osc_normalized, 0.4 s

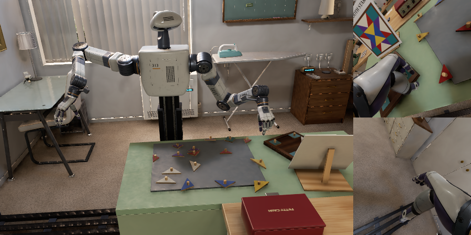R 320 -519 1021, 0 0 -100, 77 -64 0, 96, tips 15 -12 123, 21 106 124, 4 106 125, -13 107 122, -28 104 102. L 295 538 923, -1 0 -100, -99 -17 1, 12, tips 15 -28 125, 15 -66 126, 6 -44 74, -10 -41 66, -21 -39 59. Base. Camera 1745 164 1684, -91 -6 -42, -4 100 -4

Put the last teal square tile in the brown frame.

[0.000, 0.000, 0.000, 0.000, 0.000, 0.000, -1.00, 0.000, 0.000, 0.000, 0.000, 0.000, 0.000, 0.000, 0.000, 0.000, 0.000, 0.000, 0.000, 0.000, 0.000, 0.000, -0.068, -0.520, -0.001, -0.001, -0.013, -0.470, 0.76, 0.000, 0.000, 0.000, 0.000, 0.000, 0.000, 0.000, 0.000, 0.000, 0.000, 0.000, 0.000, 0.000, 0.000, 0.000, 0.000, 0.000, 0.000]
